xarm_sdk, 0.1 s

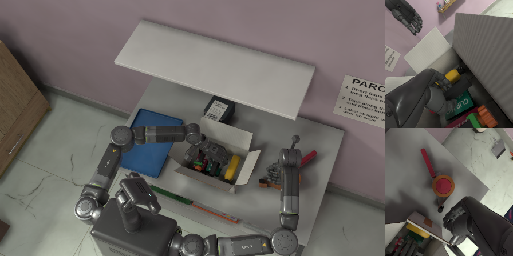R 496 -388 199, 4 74 -67, -3 -67 -74, 0, tips 15 41 124, 21 51 126, 4 50 125, -12 51 122, -28 53 110. L 505 -137 67, 0 1 -100, 5 100 1, 26, tips 15 -25 125, 21 -66 126, 4 -67 125, -12 -65 122, -28 -64 109. Base. Camera -232 -532 1856, 42 28 -86, 37 -92 -11
right.set_servo_cartesian([495.6, -388.5, 198.5, -132.2, -0.2, -2.7])
right.set_gripper_position(0)
right.move_thumb(14.8, 40.8, 124.3)
right.move_index(21.3, 50.9, 125.7)
right.move_middle(4.2, 49.7, 125.2)
right.move_ring(-12.3, 50.7, 121.8)
right.move_little(-27.5, 53.2, 109.5)
left.set_servo_cartesian([505.5, -137.1, 67.3, 179.6, -0.1, 177.0])
left.set_gripper_position(231)
left.move_thumb(15.0, -25.5, 124.6)
left.move_index(20.6, -66.3, 125.6)
left.move_middle(4.4, -66.8, 125.0)
left.move_ring(-12.3, -65.4, 122.0)
left.move_little(-27.8, -64.2, 109.1)
base.move(0.0, 0.0, 0.0)

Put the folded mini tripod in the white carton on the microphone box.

right.set_servo_cartesian([495.4, -388.4, 199.0, -132.2, -0.3, -2.7])
right.move_thumb(15.7, 44.6, 123.3)
right.move_index(21.1, 47.5, 124.5)
right.move_middle(4.3, 49.1, 124.9)
right.move_little(-27.0, 53.4, 109.4)
left.set_servo_cartesian([506.0, -137.2, 54.4, 179.6, 0.0, 177.0])
left.set_gripper_position(98)
left.move_thumb(14.8, -42.4, 120.5)
left.move_index(20.1, -56.8, 122.7)
left.move_middle(3.8, -62.4, 124.1)
left.move_ring(-12.2, -61.8, 121.1)
left.move_little(-27.8, -64.5, 109.1)
